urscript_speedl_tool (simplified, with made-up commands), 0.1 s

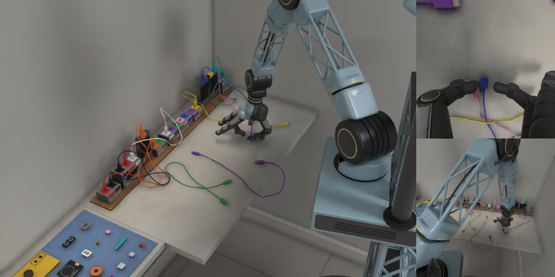R 142 1449 1886, -10 99 2, -97 -10 23, 30, tips 0 -28 158, 30 123 159, 0 25 160, -30 125 157. Base. Camera 2290, -1 61 79, 100 2 0

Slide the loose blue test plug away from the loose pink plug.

speedl(in_tool([-0.005, 0.003, 0.040, 0.00, 0.00, 0.00]), a=5)
rq_move(206)
set_thumb([0.000, 0.000, 0.000])
set_index([0.000, 0.000, 0.000])
set_middle([0.000, 0.000, 0.000])
set_ring([0.000, 0.000, 0.000])
set_base([0.000, 0.000, 0.00])
